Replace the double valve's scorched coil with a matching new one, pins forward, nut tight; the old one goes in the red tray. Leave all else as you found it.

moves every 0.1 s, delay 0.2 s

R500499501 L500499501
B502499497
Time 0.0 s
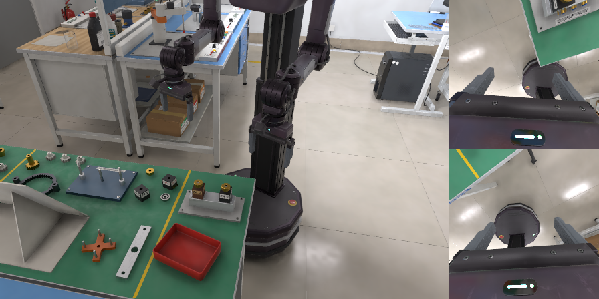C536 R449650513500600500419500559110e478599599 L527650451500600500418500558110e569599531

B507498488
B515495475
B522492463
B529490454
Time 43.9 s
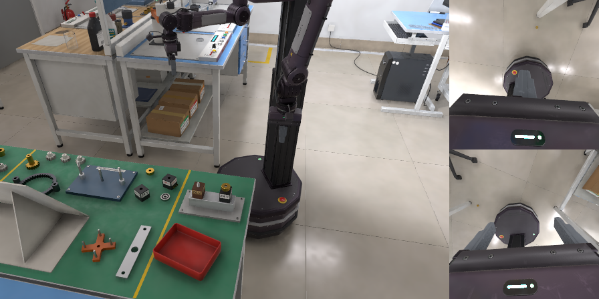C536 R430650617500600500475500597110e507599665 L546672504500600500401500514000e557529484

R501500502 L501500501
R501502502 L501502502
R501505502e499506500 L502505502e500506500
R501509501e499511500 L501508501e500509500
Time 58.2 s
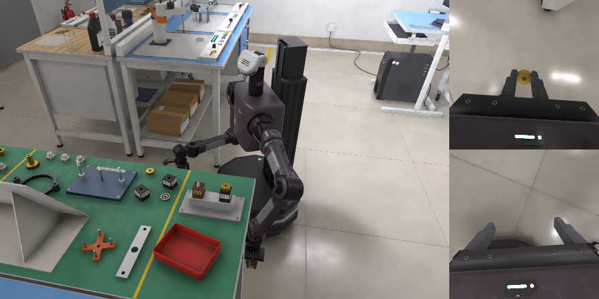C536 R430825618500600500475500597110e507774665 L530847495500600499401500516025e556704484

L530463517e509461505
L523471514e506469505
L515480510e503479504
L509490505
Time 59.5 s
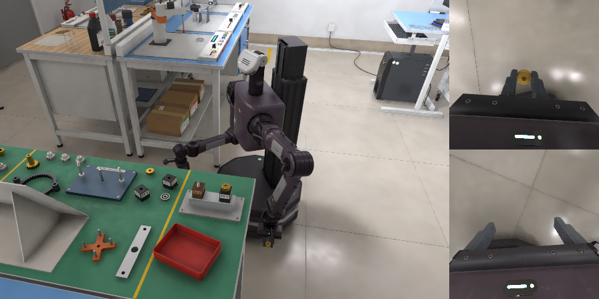C536 R430823617500600500475500597110e507772665 L546824504500600500401500515025e560682486

R500482501e500482500 L500482500e500483500
R500479501e500480500 L500479501e500480500
R500477500e499480500 L501477501e500478500
R501475500e499480500 L501475500e500475501
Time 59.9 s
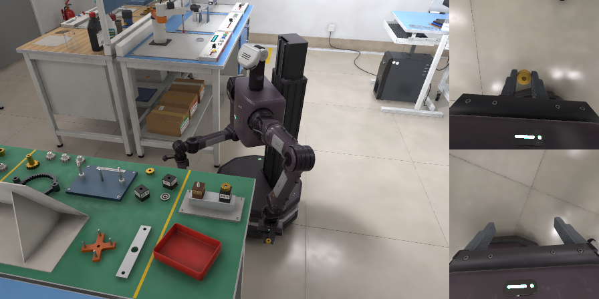C536 R430816618500600500475500597110e507767665 L546818504500600500401500515025e560677486

R501476500e499480500 L500476500e500476501
R500479501e499480500 L500478501e500479500
R500480501e499480500 L500479501e500480500
R500480500e500480500 L500480500e500481500
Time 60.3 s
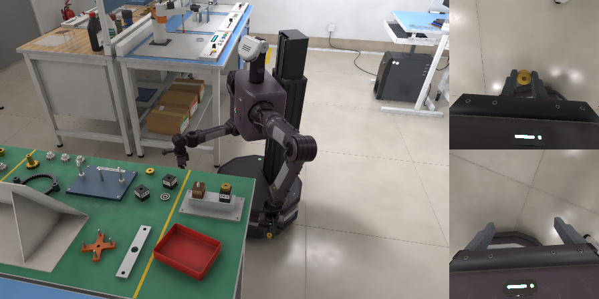C536 R430806617500600500475500597110e507758665 L546808504500600500401500515025e560666487

R501480500e500480499 L500480500e500481500
R500480500e500480500 L501479501e500480500
R500479500e499480500 L501478501e500479500
R500480501e499480500 L500480501e500481500
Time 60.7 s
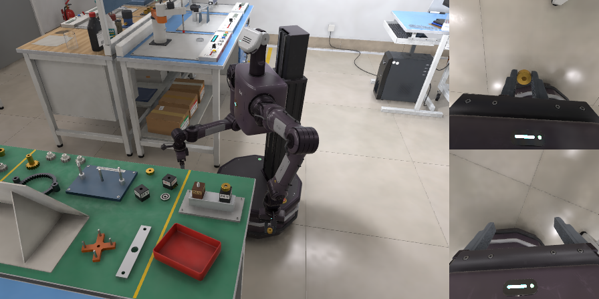C536 R430797617500600500475500597110e507749665 L546799504500600500401500515025e560658487

R500481501e500480500 L500481500e500482500
R501480501e500480500 L500479500e500480500
R501479500e500480500 L500479501e500480500
R500480500e499480500 L500480501e500481500
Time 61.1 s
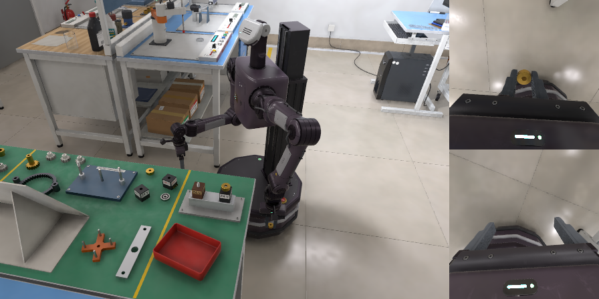C536 R430788618500600500475500597110e507740665 L546790504500600500401501515025e560649487

R500479500e499480500 L500479500e500480500
R500479501e500480500 L500479500e500479500
R500480501e500480500 L501479501e500480500
R501481500e500480500 L501480501e500481500
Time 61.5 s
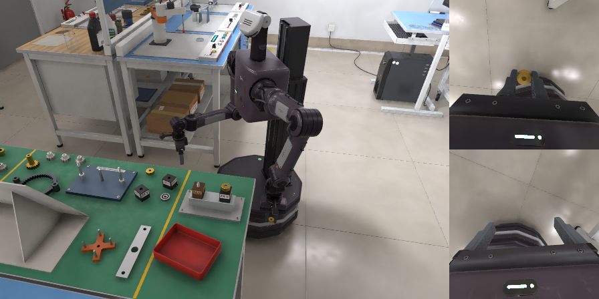C536 R430779617500600500475500597110e507731665 L546781504500600500401500515025e560639487

R501480500e500480500 L500480500e500481500
R500479501e499480500 L500479500e500479500
R500479501e499480500 L500478501e500479500
R500480501e500480499 L501479501e500480500
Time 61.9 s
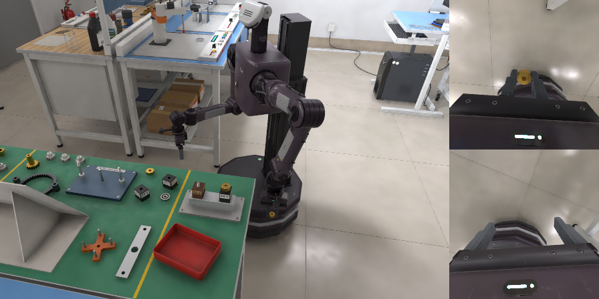C536 R430770617500600500475500597110e507722665 L546772504500600500401500515025e560631487

R501481501e500480499 L501481501e500481500
R501480500e499480500 L500480501e500480500
R500480500e499480500 L500479500e500480500
R500479501e499480500 L500479500e500480500
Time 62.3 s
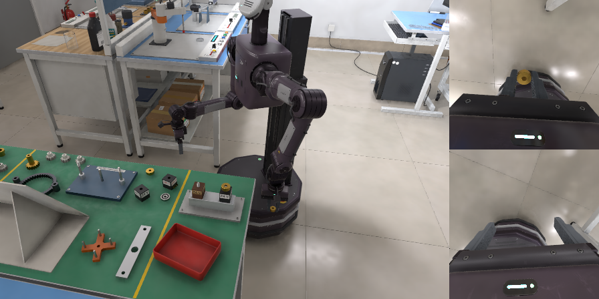C536 R430761617500600500475500597110e507713665 L546763504500600500401500515025e560622487

R500480501e499480500 L500480501e500481500
R501480501e499480500 L500480501e500481500
R501480500e500480499 L501480501e500480500
R500480500e500480499 L501479500e500480500
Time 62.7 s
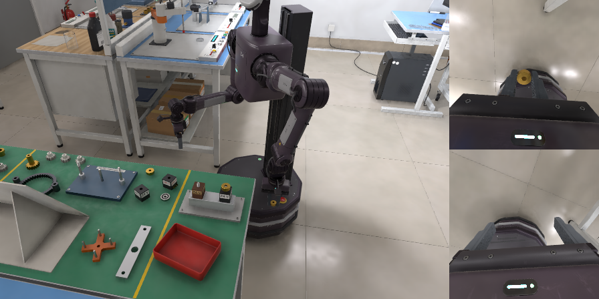C536 R430753617500600500475500597110e507704665 L546754504500600500401500515025e560613487

R500479501e499480500 L501479501e500479500
R500478501e499480500 L500478501e500479500
R501479501e499480500 L500479501e500480500
R501481501e499480500 L501480500e500481500
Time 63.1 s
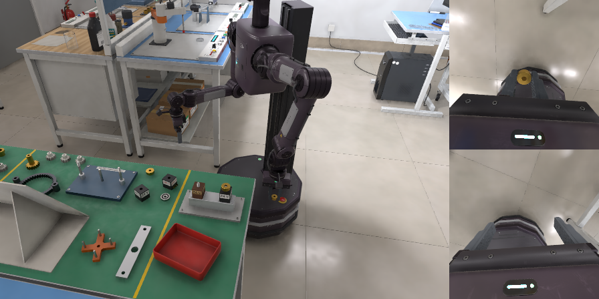C536 R430742617500600500475500597110e507693665 L546744504500600500401500515025e560601487

R500480501e499480499 L501479500e500480500
R500479500e499480499 L500479501e500480500
R500479500e499480499 L500480501e500481500
R501482501e500480500 L500482501e500482500
